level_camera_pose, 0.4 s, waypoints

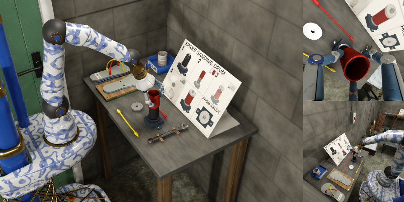R 12 1099 1339, 38 92 9, 69 -22 -69, 52, tips 0 -34 146, 27 16 146, -32 18 146. Base. Camera 1248, 0 64 77, 100 0 0
R503775585538592509569478431052t500500500i500500500m500500500 B500500500

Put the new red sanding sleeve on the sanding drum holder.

R503776585538592509569478431037t500508498i498499499m510491496
